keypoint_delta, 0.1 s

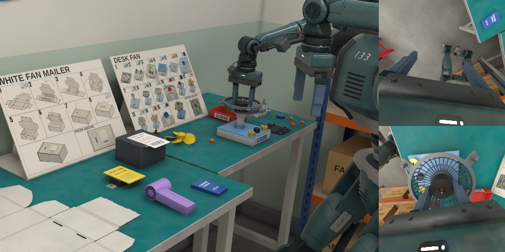R 235 552 1892, 0 100 1, -88 0 47, 49. L 291 334 1185, 0 100 0, -13 0 99, 110. Base. Camera 679, 3 33 94, 100 -8 0

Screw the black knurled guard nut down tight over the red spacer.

R498500500485499490522500509 L500500500 B500500500
